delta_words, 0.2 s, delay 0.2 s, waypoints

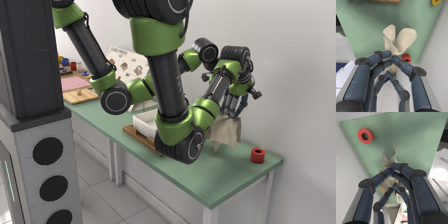R 244 436 1013, -10 99 11, -79 -2 -61, 0, tips 0 -5 146, 12 7 146, -12 4 148. L 203 437 1068, 8 99 -13, 79 2 61, 0, tips 0 7 146, 12 -9 146, -12 -5 147. Base. Camera 631, 0 39 92, 100 -1 0

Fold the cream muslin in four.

R right 46 up 19 away 27 tipright 1t500514493i500491496m500487494 L right 45 up 19 away 27 tipaway 0t500486493i500508497m500513494 B499500500
